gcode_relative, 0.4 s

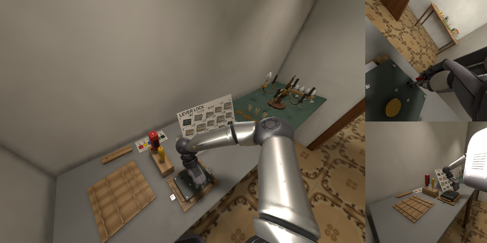R 334 -125 930, -1 0 -100, -91 -41 1, 1, tips 13 33 105, 20 46 105, 5 47 105, -9 36 47. Base. Camera 133 -16 1512, 72 -13 -68, -17 -98 0

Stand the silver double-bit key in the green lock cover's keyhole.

G91 G1 X-0.4 Y0.3 Z-10.0 A0.0 B0.0 C0.0 S0.0
